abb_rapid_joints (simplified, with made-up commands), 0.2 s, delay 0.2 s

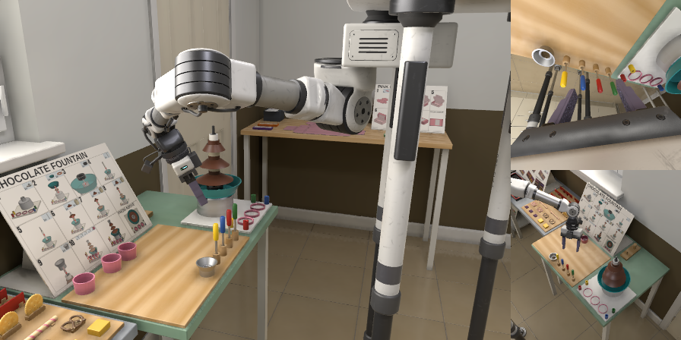R joints -58 104 107 115 58 72 -78, 602 -22 172, -36 -22 -91, 54 -84 -1, 70. Torso joints 674. Base. Camera 176 947 562, 26 -92 -29, -96 -27 0
MoveAbsJ [-57.6,104.4,107.4,115.1,57.5,72.2,-77.7], v10, fine, tool0;
g_MoveTo 69.7;
Set_torso [674.1];
Set_base [0.0,0.0,0.0];

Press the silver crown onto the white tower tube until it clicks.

MoveAbsJ [-68.1,103.5,114.3,118.7,65.6,68.1,-71.5], v300, fine, tool0;
